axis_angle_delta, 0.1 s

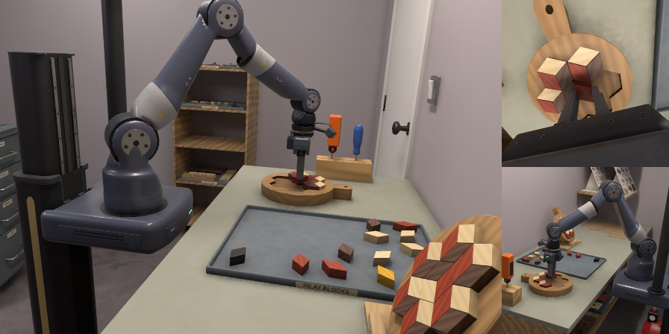R 454 300 72, 0 1 -100, 3 -100 -1, 28. Base. Camera 513 -855 404, -17 95 -27, 98 19 4

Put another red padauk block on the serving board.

position: 0.2 0.0 -0.7; gripper: 0.0
base: 0.0 0.0 0.0
